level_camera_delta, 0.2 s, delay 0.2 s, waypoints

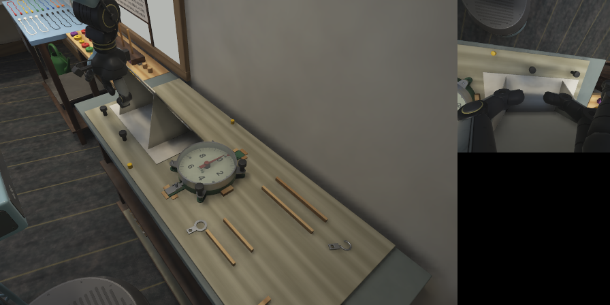R -351 525 800, -10 99 11, -67 -15 73, 33, tips 0 -29 158, 30 124 157, 0 27 160, -30 122 159. Camera 722, 1 69 72, 100 -1 0

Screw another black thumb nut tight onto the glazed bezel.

R482601507500476499499t500500500i500500500m500500500r500503497
